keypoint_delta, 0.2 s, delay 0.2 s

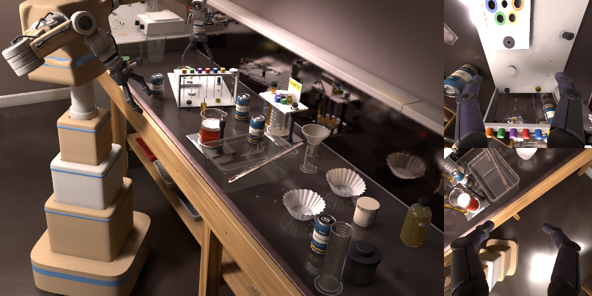R -210 688 1458, 56 82 7, -14 18 -97, 84, tips 0 -51 146, 0 50 146. L -68 892 2419, -1 99 -17, 98 5 21, 126, tips 0 75 146, 0 -74 147. Base. Camera 1059, 3 50 86, 100 -7 0

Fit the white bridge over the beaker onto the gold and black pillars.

R500500500501499504499501496t500500500i500500500 L455562569503497533504508528i500500500
